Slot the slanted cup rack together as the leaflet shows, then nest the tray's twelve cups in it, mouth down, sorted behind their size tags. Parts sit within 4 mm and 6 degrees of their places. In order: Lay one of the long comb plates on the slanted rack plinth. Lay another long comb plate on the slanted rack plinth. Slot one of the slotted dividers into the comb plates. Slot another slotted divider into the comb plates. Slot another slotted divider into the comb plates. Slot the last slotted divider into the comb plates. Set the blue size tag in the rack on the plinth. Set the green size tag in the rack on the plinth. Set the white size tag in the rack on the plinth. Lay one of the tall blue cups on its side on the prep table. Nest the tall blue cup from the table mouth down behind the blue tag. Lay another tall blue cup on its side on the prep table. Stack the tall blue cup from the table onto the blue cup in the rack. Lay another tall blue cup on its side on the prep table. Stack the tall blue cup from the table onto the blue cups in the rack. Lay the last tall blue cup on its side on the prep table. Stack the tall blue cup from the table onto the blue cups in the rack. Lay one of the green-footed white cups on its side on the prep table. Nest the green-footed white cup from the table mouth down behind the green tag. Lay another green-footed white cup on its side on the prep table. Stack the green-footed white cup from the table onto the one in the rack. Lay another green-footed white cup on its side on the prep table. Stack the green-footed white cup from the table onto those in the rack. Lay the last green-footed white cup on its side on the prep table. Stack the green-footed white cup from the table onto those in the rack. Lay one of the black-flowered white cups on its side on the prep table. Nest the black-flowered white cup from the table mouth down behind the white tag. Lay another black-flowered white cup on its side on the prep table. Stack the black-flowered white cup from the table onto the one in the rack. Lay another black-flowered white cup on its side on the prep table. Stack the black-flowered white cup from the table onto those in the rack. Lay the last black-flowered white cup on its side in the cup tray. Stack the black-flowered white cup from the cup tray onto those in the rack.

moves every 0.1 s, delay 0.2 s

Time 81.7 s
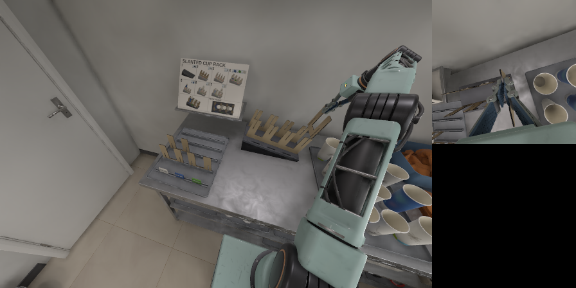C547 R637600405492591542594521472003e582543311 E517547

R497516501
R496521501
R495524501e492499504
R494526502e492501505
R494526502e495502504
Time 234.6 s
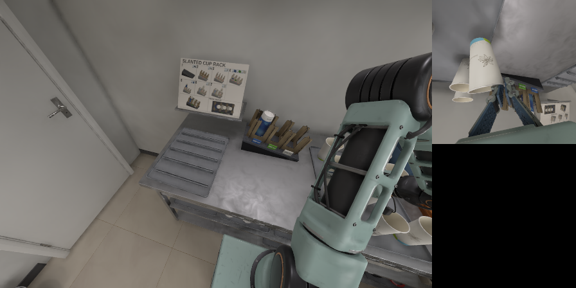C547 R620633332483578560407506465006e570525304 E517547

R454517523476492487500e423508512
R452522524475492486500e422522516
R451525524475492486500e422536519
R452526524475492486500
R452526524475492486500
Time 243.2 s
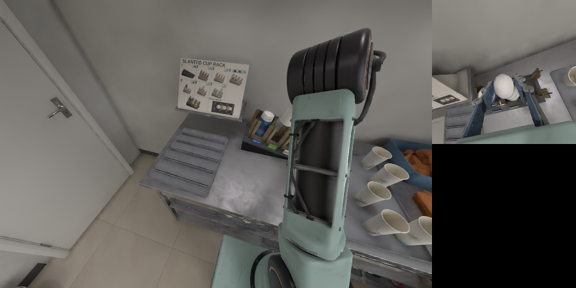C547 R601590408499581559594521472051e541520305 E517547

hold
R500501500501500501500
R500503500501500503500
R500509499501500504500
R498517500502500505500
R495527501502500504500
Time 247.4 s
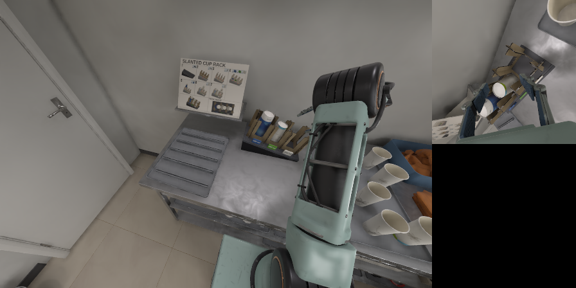C547 R616615398475579556535561429082e563532313 E517547

R526506484495521524500
R526506485494521524500
R527505485494521524500
R528505485494520524500
R528505486494520524500
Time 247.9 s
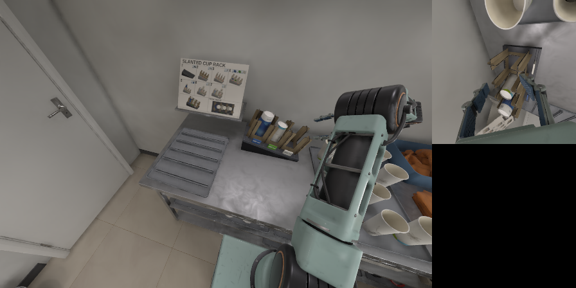C547 R630618389463572559477555420082e580542312 E517547

R530506487494521524500
R530505487494521524500
R530505488495520523500e526522488
R529505490495519521500
R522504493496514516500
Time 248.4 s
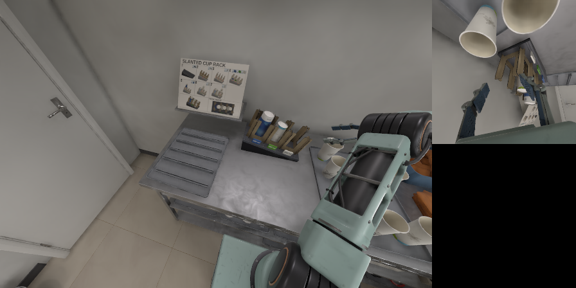C547 R646621382457561567430524433083e597552306 E517547

R514502495498509510500
R506501498499505505500
hold
R500500500
hold
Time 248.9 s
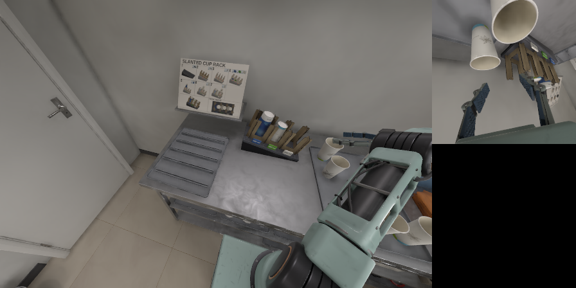C547 R656623378458554573413500450082e605560302 E517547

R500501500500500500460
R500506501500500500460
R499512502500500500460
R498522504500500500460
R497529505500500500469
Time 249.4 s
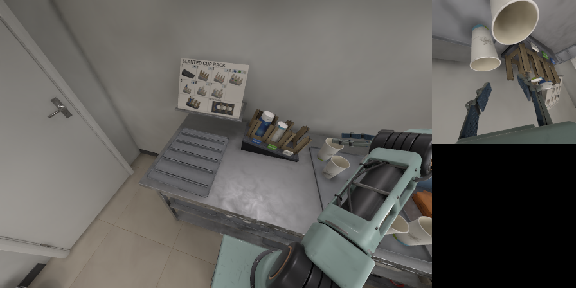C547 R656624378458554573413499450065e605560302 E517547

R497532506
R497529506
R497521505
R498512504e498508504
R499506502
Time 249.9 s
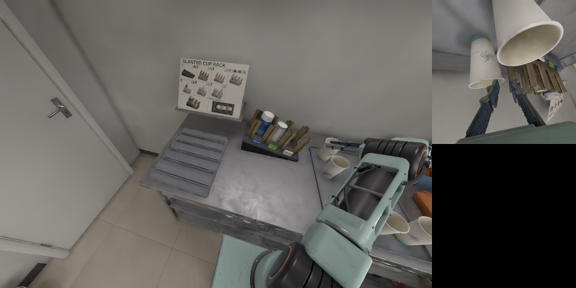C547 R654639381458554573413499450027e606568303 E517547

hold
hold
hold
R500500500500500500473
hold
hold
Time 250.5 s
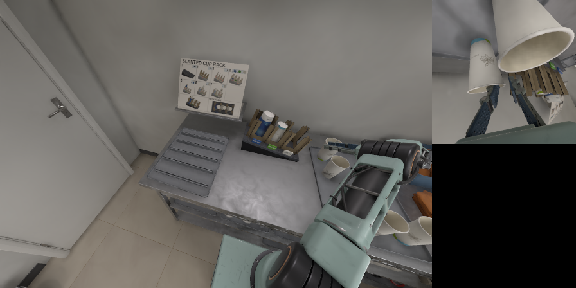C547 R654641382458554573413499450027e606570304 E517547

hold
hold
hold
R500495500
R499487500500500499500
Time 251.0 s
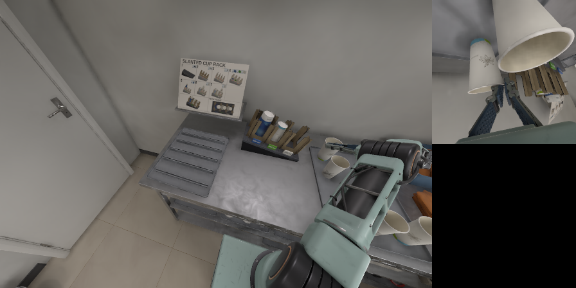C547 R654641382458554573413499450006e606570304 E517547

R495473498499500498500
R490457497496499496500
R485447495494497494500e473455506
R480443494492496493500e467455506
R474451492489495491500
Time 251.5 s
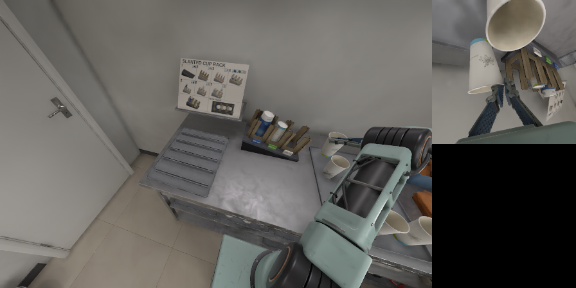C547 R651627381460558571413502450006e602560305 E517547

R467463490486494488500
R459481488483493484500
R451499485480492481500
R447513483478491480500
R445521483476491480500e423484510
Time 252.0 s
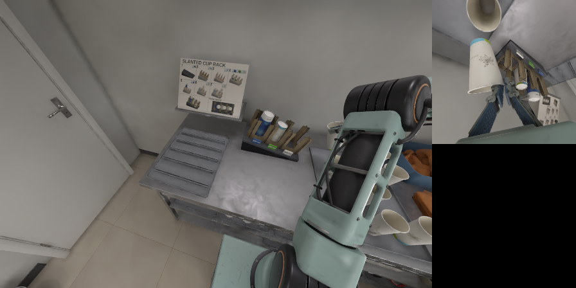C547 R634608375471581551420509441006e577535309 E517547

R447528483477491480500e423495511
R451534485479492481500
R457541486480493482500
R461546487482493484500
R461549488483493485500
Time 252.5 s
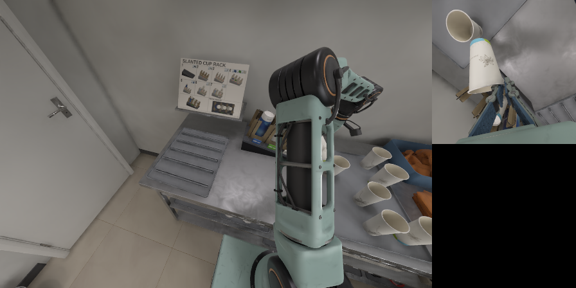C547 R606622367499599514433510426006e538527313 E517547

R462549488484494485500
R464548489485495485500e444545510
R465548490486495486500e447550507
R471543492488495489500
R480536494492496492500
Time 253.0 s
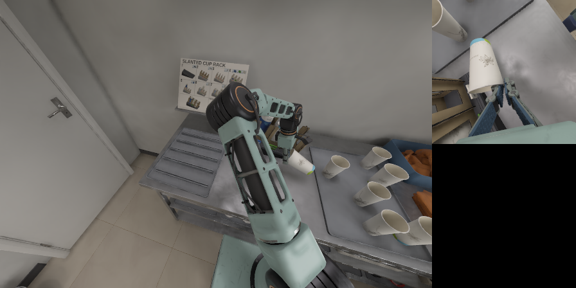C547 R586649360527595485444503417006e508544318 E517547

R489527496496498496500
R496517498
R499508500
R500503500
hold
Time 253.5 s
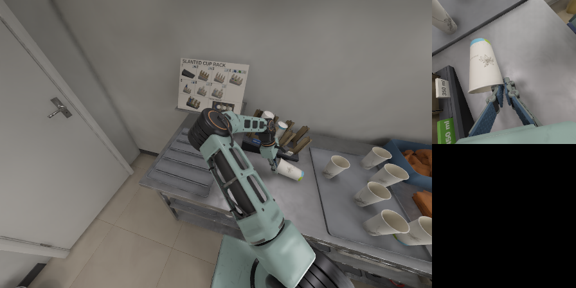C547 R578664357538590477448500415006e495560319 E517547

hold
hold
R500500500500500500540
R500500500500500500540
R500500500500500500540
R500500500500500500540
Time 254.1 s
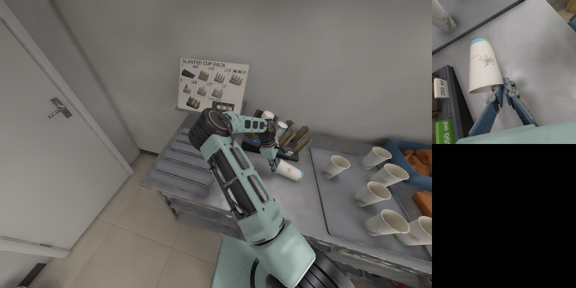C547 R578664357538590477448500415009e495561320 E517547

R500500500500500500540
R500500500500500500540
R500500500500500500527
hold
hold
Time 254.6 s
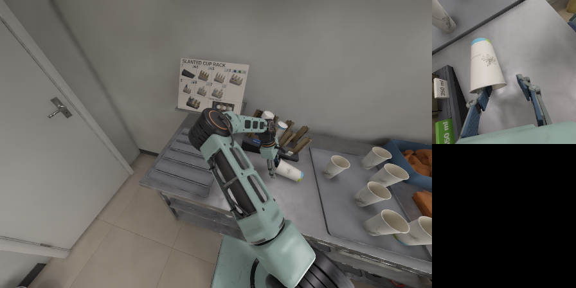C547 R578664357538590477448500415076e495561320 E517547

hold
R497498502501500502500
R492496505503500506500
R489489509506500511500
R488480513510500517500
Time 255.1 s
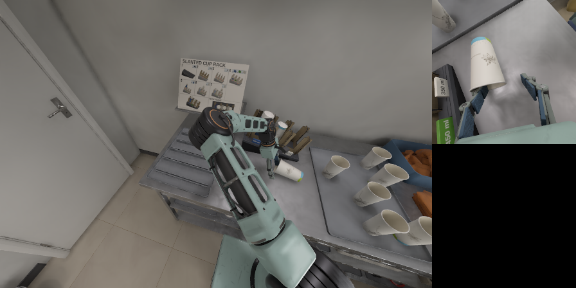C547 R577664358536591478448500415088e496560320 E517547

R495471514512500521500
R510465512513500522500e551454493
R525470506513500521500
R537482498512500520500
R542497490512500521500
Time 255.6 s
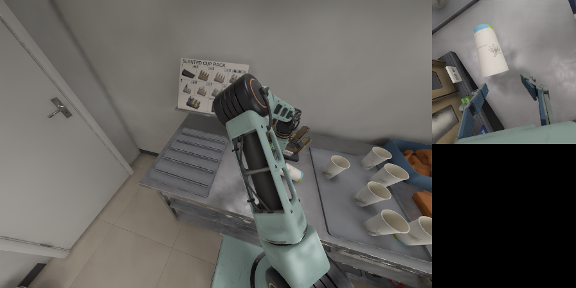C547 R577650364504600498448500414088e513539317 E517547

R543508484513500523500
R541514480515500524500e586513502
R538516478516500525500e586525500
R535519480516500525500
R530522483515500524500
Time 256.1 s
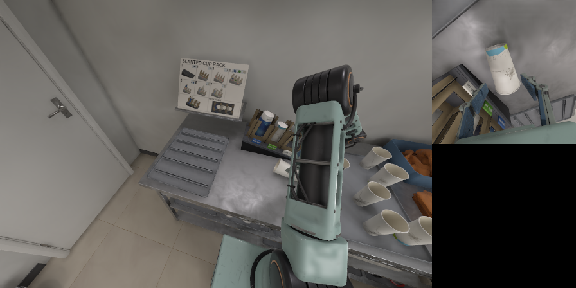C547 R599651357463591521449499414088e553534317 E517547

R522526486513500522500
R514527490511500519500
R508525494509500515500
R505518497506501509500
R502510498504501505500
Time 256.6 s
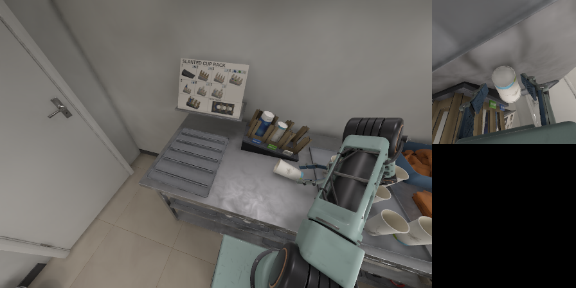C547 R611664350432562539450500413088e593558312 E517547

R500504499
hold
hold
hold
R500500500499500500462
hold
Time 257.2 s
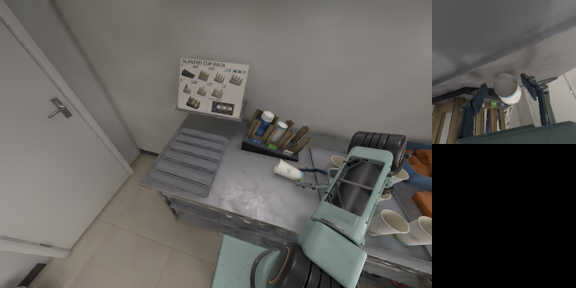C547 R612667349428555543449501414088e601567309 E517547

R500500500500500500500
hold
hold
hold
hold
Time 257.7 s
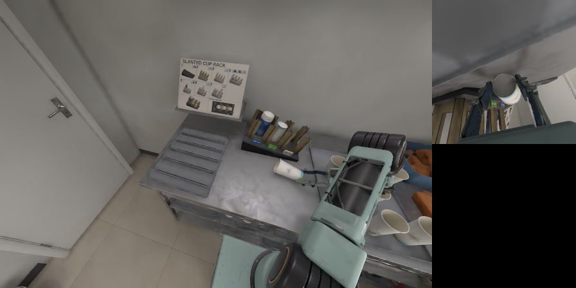C547 R612667349428555542449500414060e600567310 E517547

hold
R500495501
R500486501500499499500
R499473503502498497500e489479502
R498458508504495494500e482467502
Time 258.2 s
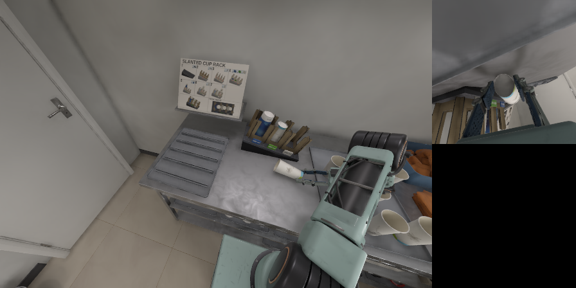C547 R612666350428555542449500414052e600567309 E517547

R497449515506491489500e474458502
R496447521508488483500
R495448526510485479500
R494449528512483477500
R494450530512482476500
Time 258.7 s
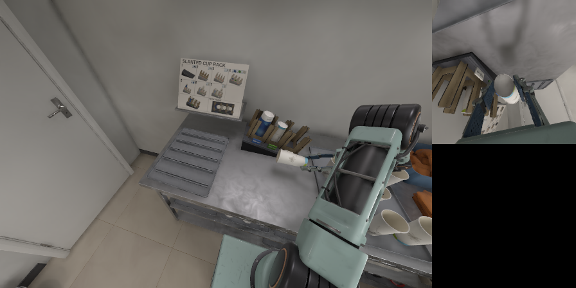C547 R611642357435565539464519409051e589548310 E517547

R495450530512483476500e462465492
R495450530513483476500e463469490
R494451529512483477500
R494451531512483476500
R495454530512484476500
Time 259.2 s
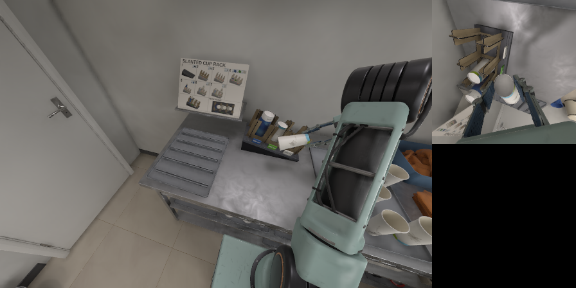C547 R608614373456581538510547412051e569527306 E517547

R494459530512483476500
R494465531513483476500
R494471532513483476500
R494477530512483476500
R494480530512483476500
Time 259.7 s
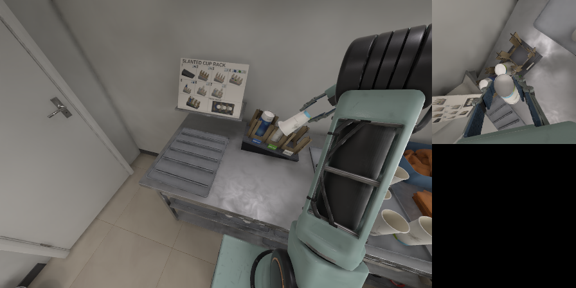C547 R604592389481586548558549435051e555516298 E517547

R494483531513483476500
R495492527512485478500e488495495
R496504522509488482500
R497514515506493488500
R499518507503497495500
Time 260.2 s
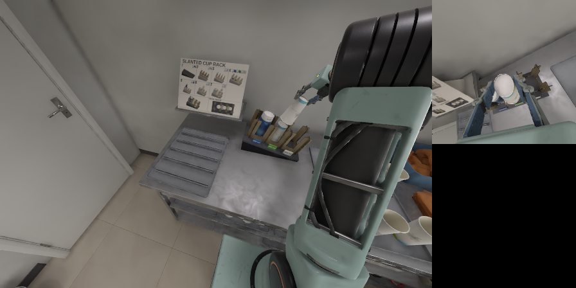C547 R601584405500578563590527466051e547512294 E517547

R500515502501499498500
hold
hold
hold
hold
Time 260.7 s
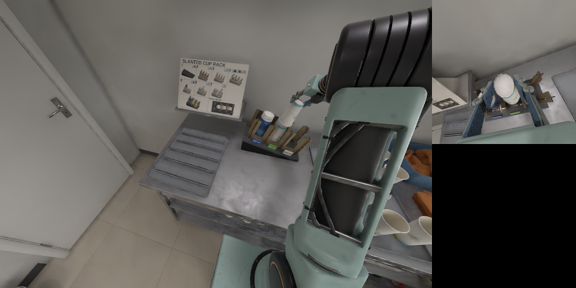C547 R601591408504575566594521472051e547512295 E517547

R499503500501500501500
R498508499501500502500
R497519500501500503500
R495529501501500503500
R493536502
R493536502
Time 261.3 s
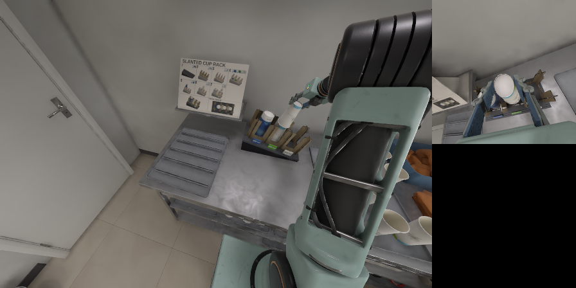C547 R600594408501574567593523472051e548513296 E517547

R493533501
R494528501
R495524501
R495523501500499500500e502507508
R496519501
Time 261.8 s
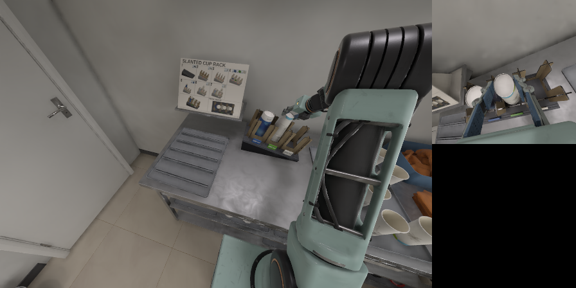C547 R596612409501574568593525472052e551516300 E517547

R497514501
R498509501499500501494
hold
hold
hold
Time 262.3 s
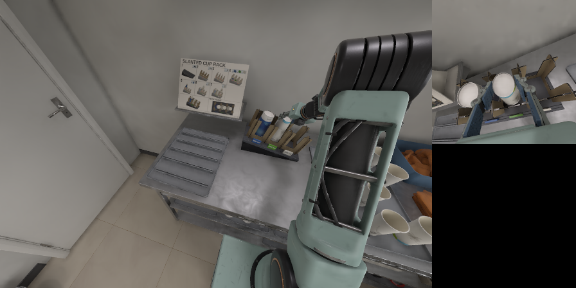C547 R595619409501573569593525473055e552518302 E517547

R499501501499500500500
hold
R500500500500500500504
hold
hold
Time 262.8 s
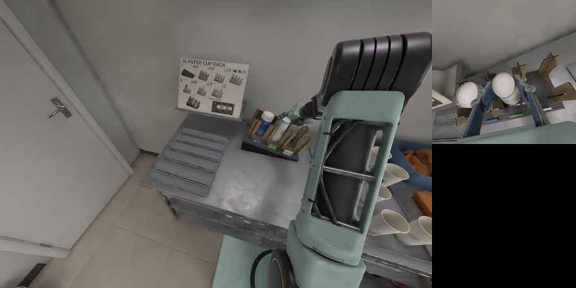C547 R595619409500574567593525472056e552519303 E517547

hold
R500501501501500500500
R500505501
R499511501501500499500
R497516502
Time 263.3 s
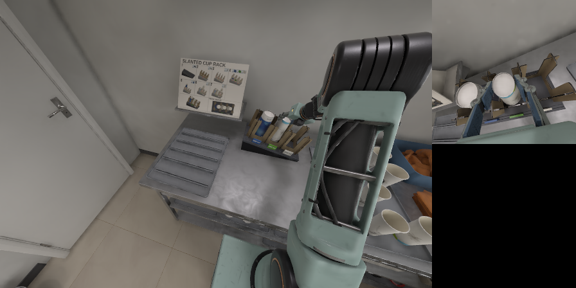C547 R595620409500573568593525473056e552519303 E517547

R496521502500500500500
R496521502
R496519501498500501490
hold
hold
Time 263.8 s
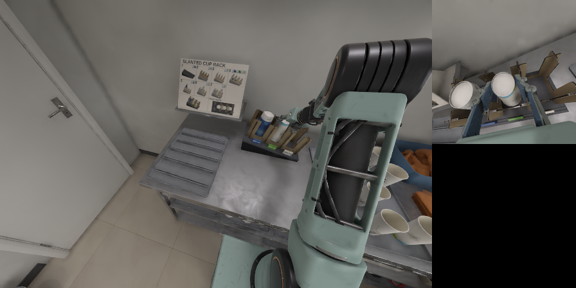C547 R595624410501571570593525473059e555520304 E517547

hold
hold
hold
hold
R498505502499500500525
hold
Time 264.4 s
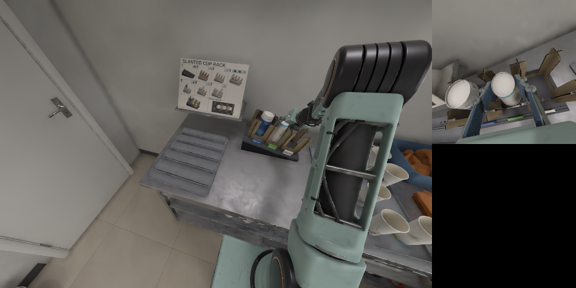C547 R594626410501572569593525472058e555521305 E517547

hold
hold
hold
R500500500
R500499500
